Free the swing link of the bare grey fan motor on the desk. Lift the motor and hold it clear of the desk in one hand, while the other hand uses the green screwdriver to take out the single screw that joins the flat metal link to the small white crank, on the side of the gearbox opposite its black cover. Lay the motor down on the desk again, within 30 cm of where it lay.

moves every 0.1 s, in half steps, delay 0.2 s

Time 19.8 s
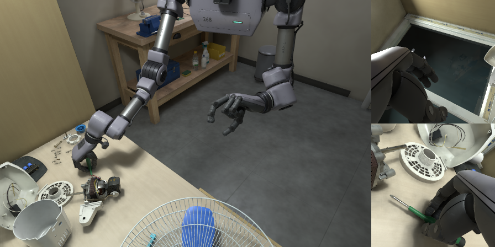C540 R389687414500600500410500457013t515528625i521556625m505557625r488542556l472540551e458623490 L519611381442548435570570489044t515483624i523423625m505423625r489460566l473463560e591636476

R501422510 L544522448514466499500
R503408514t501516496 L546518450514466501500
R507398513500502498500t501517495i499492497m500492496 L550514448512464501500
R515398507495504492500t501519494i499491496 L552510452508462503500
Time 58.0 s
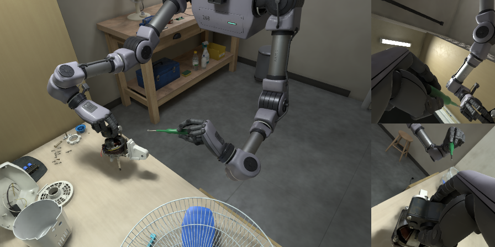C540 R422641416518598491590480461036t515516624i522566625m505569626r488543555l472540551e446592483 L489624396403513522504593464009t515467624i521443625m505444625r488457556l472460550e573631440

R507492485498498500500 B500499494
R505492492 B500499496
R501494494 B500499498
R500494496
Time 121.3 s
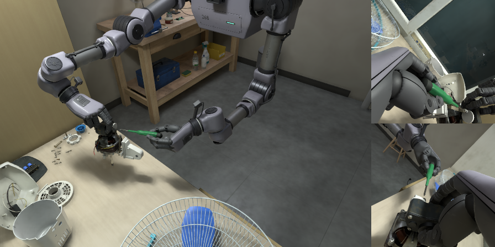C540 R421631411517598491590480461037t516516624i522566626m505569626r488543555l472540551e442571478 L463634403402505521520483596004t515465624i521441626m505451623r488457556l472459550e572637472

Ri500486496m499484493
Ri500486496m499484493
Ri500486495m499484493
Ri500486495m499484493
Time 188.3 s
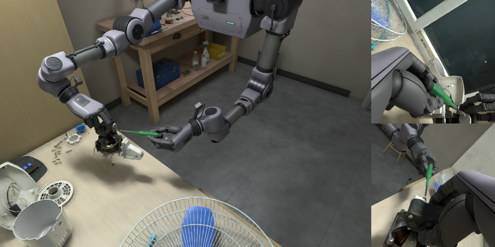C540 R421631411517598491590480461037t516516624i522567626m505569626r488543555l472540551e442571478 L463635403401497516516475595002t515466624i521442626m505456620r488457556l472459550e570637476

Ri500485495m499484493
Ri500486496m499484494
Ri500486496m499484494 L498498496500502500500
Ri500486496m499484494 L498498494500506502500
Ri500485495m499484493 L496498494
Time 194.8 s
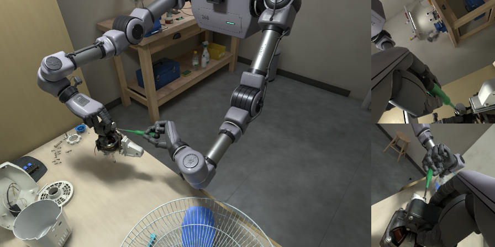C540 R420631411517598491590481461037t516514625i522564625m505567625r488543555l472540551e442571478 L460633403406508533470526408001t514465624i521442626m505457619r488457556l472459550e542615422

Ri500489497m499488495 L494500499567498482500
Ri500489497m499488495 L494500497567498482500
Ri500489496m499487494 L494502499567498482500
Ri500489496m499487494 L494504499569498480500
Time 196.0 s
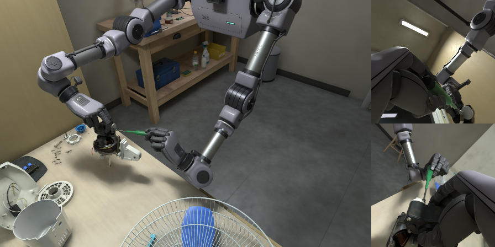C540 R420631411517598491590481461037t515514625i522564625m505567625r488543555l472540551e442571478 L460634402406497534495600497001t520466624i521442626m505459618r488457556l472459550e542624437

Ri500489496m499487494
Ri500489496m499487494 L498498500
Ri500489497m499487495 L500500500t502474490
Ri500489497m499487495
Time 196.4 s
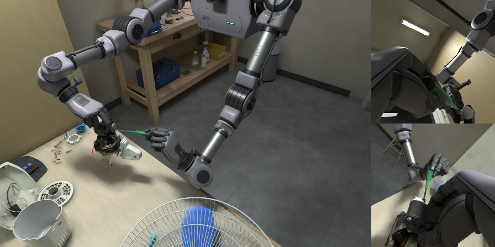C540 R420631411517598491590481461037t515514625i522564625m505567625r488543555l472540551e442571478 L460633402406496534495600497001t519466624i521442626m505459618r488457556l472459550e542624438

Rt504536490i500489496m499487494 L500498498
Ri500488496m499487494 L502498498
Ri500488496m499486494 L502500498t504475490
Rt504534491i500487497m499486494 L502500498t503483494i498520492m500496502
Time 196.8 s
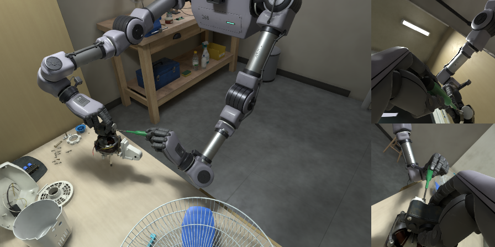C540 R421631411517598491590480461037t515515624i522565625m505568625r488543555l472540551e442571478 L461633402406496534495600497001t517466624i521442626m505459618r488457556l472459550e543624438

Ri500487497m499485494 L502498498
Ri500487496m499485494 L504498498
Ri500486496m499485494 L506498498m500499500
Ri500486495m499485493 L508500495
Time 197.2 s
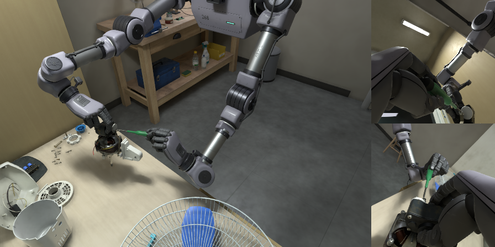C540 R421631411517598491590480461037t517515624i522566626m505568626r488543555l472540551e442571478 L462634402406496534495600497002t516466624i521442626m505456620r488457556l472459550e544625438

Rt502534491i500486496m499485494 L510500495
Ri500486496m499485494 L510500495
Ri500486496m499485494 L510498497
Ri500486495m499485493
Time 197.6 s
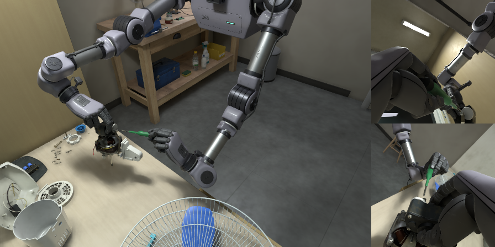C540 R421631411517598491590480461037t517515624i522566626m505568626r488543555l472540551e442571478 L464634401406496534495600497002t516466624i521442626m505456619r488457556l472459550e545625438

Ri500486495m499485493 Lt502483494m500501500
Ri500486495m499485493 L498500498
Ri500486496m499485494
Ri500486496m499485494
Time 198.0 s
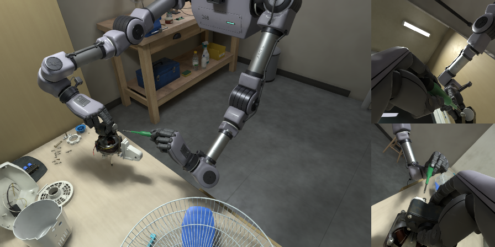C540 R421631411517598491590480461037t517515624i522566626m505568625r488543555l472540551e442571478 L465633401406496534495600497002t516466624i521442626m505457619r488457556l472459550e546626438

Rt502534491i500486496m499485494
Ri500486496m499485494
Rt501533491i500486496m499485494
Ri500486496m499485494
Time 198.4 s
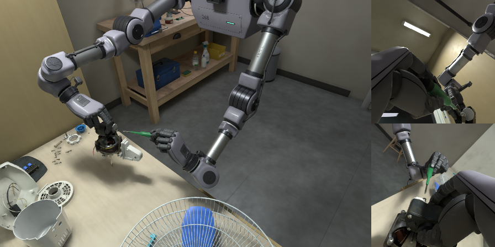C540 R421631411517598491590480461037t517515624i522566626m505568626r488543555l472540551e442571478 L465634401406496534495600498002t515467624i521442626m505457619r488457556l472459550e546626438

Ri500486496m499485494
Ri500486496m499485493
Ri500486496m499484493
Ri500486496m499484493
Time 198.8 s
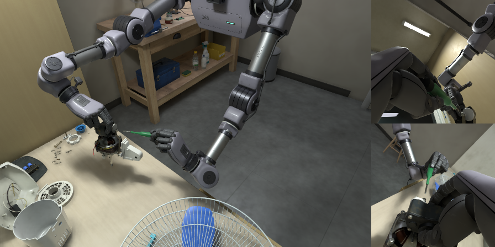C540 R421631411517598491590480461037t516516624i522566626m505568626r488543555l472540551e442571478 L465634401406496534495600498002t515467624i521442626m505457619r488457556l472459550e546626438

Ri500486496m499484493
Ri500486496m499484493
Ri500486496m499484493
Ri500486496m499484493
Ri500486496m499484493
Ri500486496m499484493
Ri500486496m499484493
Rt503533491i500486496m499484493
Ri500486496m499484493
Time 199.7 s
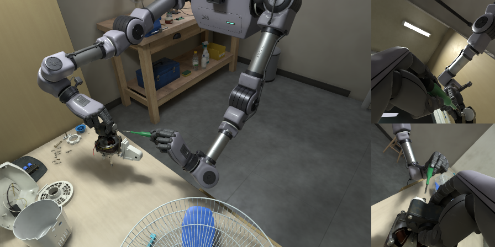C540 R421631411517598491590480461037t516516624i522566626m505568626r488543555l472540551e442571478 L465634401406496534495600498002t515467624i521442626m505457619r488457556l472459550e546626438

Ri500486495m499484493
Ri500486495m499484493
Ri500486496m499484493
Ri500486496m499485493
Ri500486496m499485493
Ri500486496m499484493
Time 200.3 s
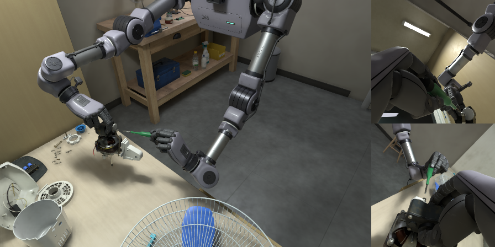C540 R421631411517598491590480461037t516516624i522566626m505568626r488543555l472540551e442571478 L465634401406496534495600498002t515467624i521442626m505457619r488457556l472459550e546626438

Rt502533491i500486496m499484494
Ri500486496m499485494
Ri500486496m499484494
Ri500486496m499484493
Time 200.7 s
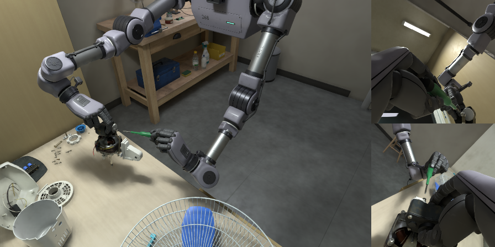C540 R421631411517598491590480461037t516516624i522566626m505568626r488543555l472540551e442571478 L465634401406496534495600498002t515467624i521442626m505457619r488457556l472459550e546626438

Ri500486496m499484493 Lt502482494i498519492m500501499
Ri500486496m499484493
Ri500486496m499484493
Ri500486496m499484493
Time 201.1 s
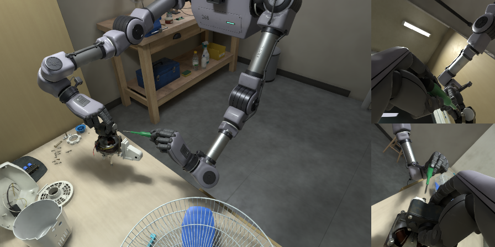C540 R421631411517598491590480461037t516516624i522566626m505569626r488543555l472540551e442571478 L465634401406496534495600498002t515467624i521442626m505457619r488457556l472459550e546626438

Ri500486496m499484493 L502498498
R498506504500500496500i500486496m499484493 L521498492
R499518512498500494500i500486496m499484493e497528512 L547500486
R499526518497500492500i500486495m499484493e500546520 L561500483
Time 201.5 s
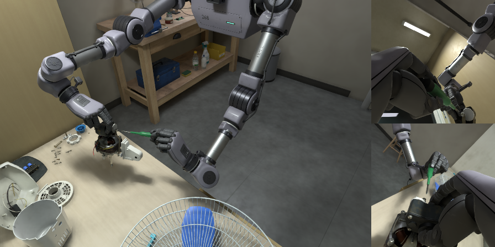C540 R421631411518598491590480461037t515516624i522566626m505569626r488543555l472540551e442572478 L465633401406496534495600497002t514467624i521442626m505457619r488457556l472459550e547626438

R502526520497500492500t503533491i500486495m499484493e499544518 L563498483
R500524520497500492500i500486496m499484493e497536516 L561498483
R499520516498500494500i500486496m499484493e497528512 L555498483t504482494
R499512510500500496500i500486496m499484493 L533498489
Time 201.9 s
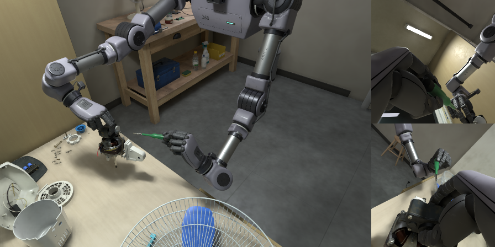C540 R421638415523597489589474461037t516516624i522566625m505568626r488543555l472540551e442581482 L479633397406497534496600497002t514467624i521442626m505457619r488457556l472459550e558629439

Ri500486496m499484493 L512498495
Ri500486496m499484493 L498498498
Ri500486496m499484493
Ri500486496m499484493
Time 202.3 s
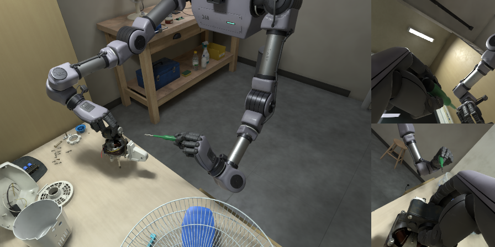C540 R422641417525596489588472462037t516516624i522566626m505568626r488543555l472540551e441583483 L485633395406496534495600497002t515467624i521442626m505457619r488457556l472459550e561630438

Ri500486496m499484493
Ri500486496m499484493
R496494500i500486496m499484493 B500500501
R492494505498502498500i500486496m499484493 B500500503
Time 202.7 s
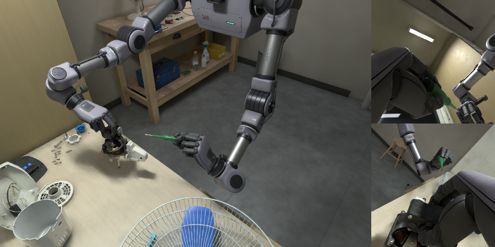C540 R422641417525596489588472461037t516516624i522566626m505568626r488543555l472540551e441583483 L485633395406496534495600498002t515467624i521442626m505457619r488457556l472459550e561630438

R489494509i500486495m499484493 B500501505
R485496515500504500500i500486495m499484493 B500502508
R481494518i500486496m499484493 B500502511
R480494524500504500500i500486496m499484493 B501502513
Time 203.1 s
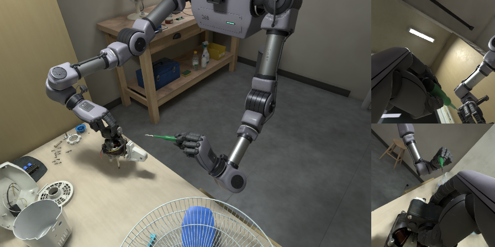C540 R421641417526596488588472462037t516515624i522566626m505568626r488543555l472540551e442587484 L486633395406496533495600497002t515467624i521442626m505457619r488457556l472459550e562630438

R474492528500506500500i500486496m499484493 B501503515
R471494533500508500500i500486496m499484493 B501503517
R471494535500508498500i500486496m499484493 B500503518
R467496539500508498500i500486496m499484493 B500504520
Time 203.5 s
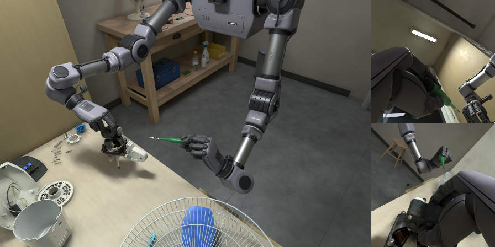C540 R421641417525596488588472462037t516515624i522566626m505568626r488543555l472540551e443595484 L492633391404496529495600497002t515467624i521442626m505457619r488457556l472459550e567630438

R465494541500508500500i500486496m499484493 B501504521
R465494541500508500500i500486496m499484493 B501504522
R463494541500508500500i500486496m499484493 B501504523
R461494543500508498500i500486496m499484493 B501504523
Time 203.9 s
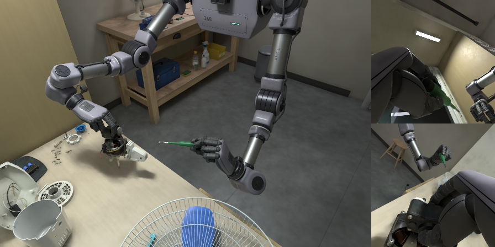C540 R422641417525596488588472461037t516516624i522566626m505568626r488543555l472540551e442601485 L501633387403496523496600497002t515467624i521442626m505457619r488457556l472459550e572630439

R465496543500508498500i500486495m499484493 B501504522
R463494543498510500500i500486495m499484493 B500504522
R465494541500510500500i500486496m499484493 B500504522
R469494539500508500500i500486496m499484493 B501504521
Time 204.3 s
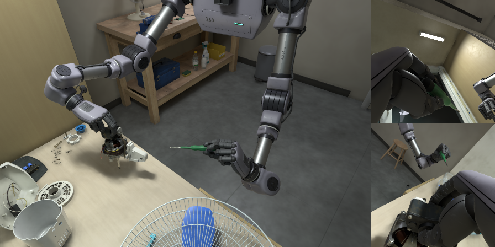C540 R422641417525596489588472462037t516515624i522566626m505568626r488543555l472540551e441605486 L511633383401496516496600497002t515467624i521442626m505457619r488457556l472459550e579630440

R471494533500506498500i500486496m499484493 Lt505482494m500502499 B501504519
R470494531500506498500i500486496m499484493 B500503517
R474494528500506500500i500486496m499484493 B500502515
R478496526500506500500i500486496m499484493 B501502513
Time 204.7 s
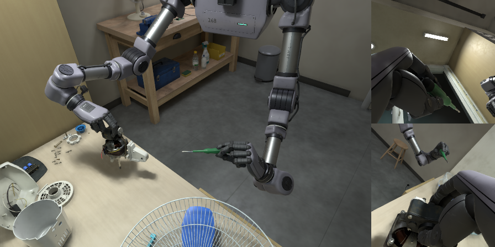C540 R422641416526596489588472462037t516516624i522566626m505568625r488543555l472540551e439607487 L521633380401496510496600496002t515467624i521442626m505458619r488457556l472459550e584630441

R481494518i500486495m499484493 B501502510
R485494511500502500500i500486496m499484493 B500502508
R489492509500502500500i500486496m499484493 B500501506
R495494506i500486496m499484493
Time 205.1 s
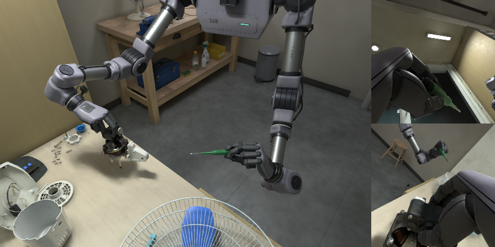C540 R422641416526596489588472462037t516515624i522566626m505568625r488543555l472540551e438608488 L526633379400496506496600496001t516467624i521442626m505458619r488457556l472459550e587630442

R494494502i500486495m499484493
R494494502i500486495m499484493 B500500501
R494494502498502500500i500486496m499484493 B500501503
R493494507i500486496m499484493 B500501504
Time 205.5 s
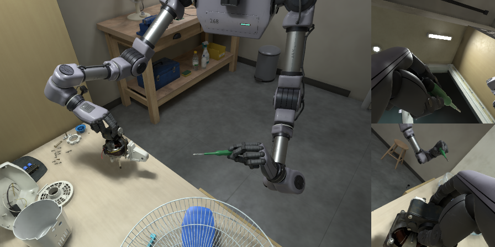C540 R422641416525596489588472462037t516515624i522566626m505568625r488543555l472540551e438608488 L527633379400496505496600496001t516467624i521442626m505458619r488457556l472459550e588630442

R491494511500502498500i500486496m499484493 B500501505
R487494511500502498500t502533491i500486496m499484493 B500501507
R485494513500504500500i500486496m499484493 B500502508
R485494515500504500500i500486496m499484493 B500502509
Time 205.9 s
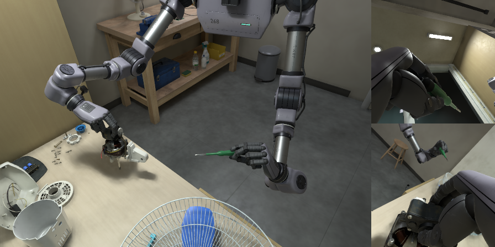C540 R422641416526596488588472462037t516515624i522566626m505568625r488543555l472540551e437609489 L530633379400496504496600496001t516467624i521442626m505458619r488457556l472459550e589630443

R484494519500504500500i500486496m499484493 B501502510
R480494522500504500500i500486496m499484493 Lt503481494m500500499 B501502512
R478494522500504500500i500486496m499484493 B500502513
R478492524500506498500i500486496m499484493 B500502513
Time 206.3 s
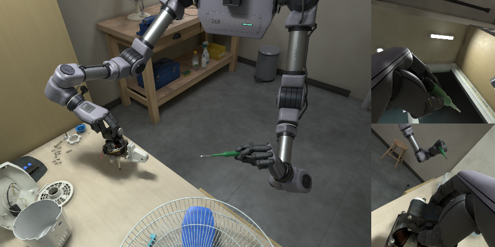C540 R422641416525596489588472462037t516515624i522566626m505568625r488543555l472540551e436609490 L534633378400496501496600496001t516467624i521442626m505458619r488457556l472459550e592630443

R476494528500506498500i500486495m499484493 B501502513
R474494526498506500500i500486495m499484493 B501503514
R474494526498506500500i500486496m499484493 B500503516
R474494530500506500500i500486496m499484493 B500503516
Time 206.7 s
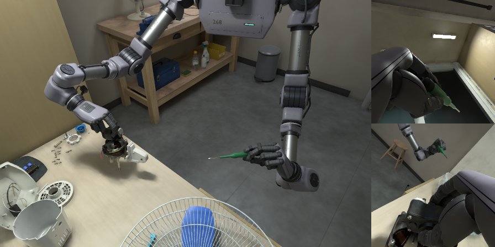C540 R422641416526596489588472462037t515515624i522566626m505568625r488543555l472540551e434609492 L540633377400496497497600496002t515467625i521442626m505458618r488457556l472459550e596630445

R473494532500506500500i500486496m499484493 B501503516
R471494533500506500500t503533491i500486496m499484494 B501503517
R472494530500506498500i500486496m499484493 B500503517
R471494533500506498500i500486496m499484493 B500503517
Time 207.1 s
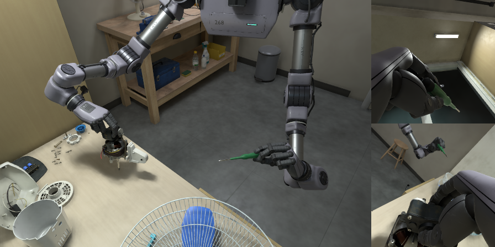C540 R422641416525596488588472462037t515515624i522566626m505568626r488543555l472540551e431608494 L548633376400496492497600496002t515467625i521442626m505458618r488457556l472459550e600630447

R471494535500508500500i500486495m499484493 B501503518
R471494533500508500500i500486495m499484493 B501503518
R470494531500506500500i500486496m499484493 B500503517
R471494533500506500500i500486496m499484493 B500503517
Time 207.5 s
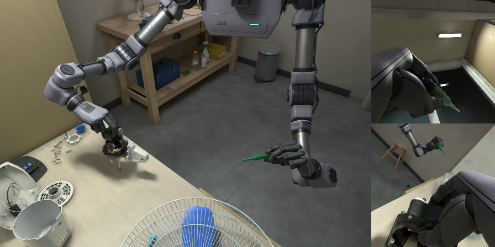C540 R423641415525596489588472462037t516515624i522566626m505568626r488543555l472540551e428605496 L557633375401496486497600496002t515467625i521442626m505458618r488457556l472459550e604630449

R473494532500506500500i500486496m499484493 B501503517
R472494530500506498500i500486496m499484493 B501503517
R474492528498506498500i500486496m499484493 B500503516
R474494526498506500500i500486496m499484493 B500503515
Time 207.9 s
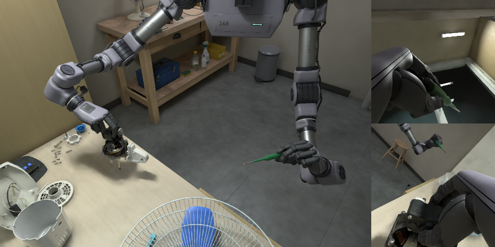C540 R423641415525596489589472463037t516516624i522566626m505568625r488543555l472540551e425600497 L565633375402496481497600495002t515467625i521442626m505458618r488457556l472459550e609630451

R476494528500506500500i500486495m499484493 B501503514
R478494524500506500500i500486495m499484493 B501503513
R478492522500504500500i500486496m499484493 Lm500500501 B500502512
R478494522500504500500i500486496m499484493 B500502512
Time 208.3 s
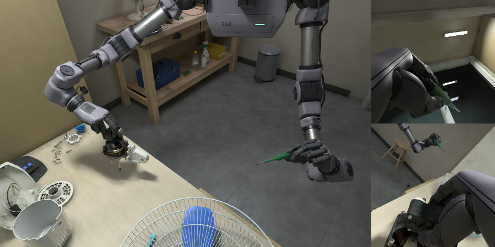C540 R423641415526596488589472463037t516515624i522566625m505568625r488543555l472540551e422595498 L572633376403496477497600495002t515467625i521442626m505458618r488457556l472459550e612630454

R480494522500504498500i500486496m499484493 L498500500 B500502511
R483494517500504498500i500486496m499484493 B501502510
R485494513500504500500i500486496m499484493 B501501509
R487494511i500486496m499484493 B500501507
